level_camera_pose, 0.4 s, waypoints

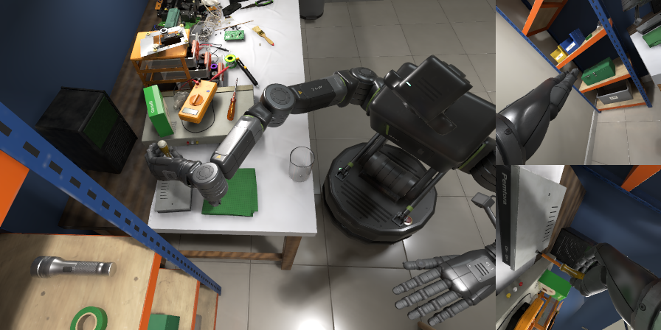R -281 644 433, -30 26 92, -93 10 -34, 14, tips 16 31 124, 21 59 125, 4 60 124, -13 59 121, -27 58 110. L 317 651 80, -39 91 -16, 84 42 34, 30, tips 56 -104 75, 27 -144 97, 5 -154 101, -18 -145 98, -39 -121 88. Camera 1530, -6 86 51, 100 7 0
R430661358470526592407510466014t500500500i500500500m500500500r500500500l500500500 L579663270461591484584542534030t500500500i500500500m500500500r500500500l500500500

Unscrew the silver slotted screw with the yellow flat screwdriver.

R430662358471526592406510467000t502541479i499471485m501489495r501493497 L579663270461591484584542534031t500500499m500499499l500498497
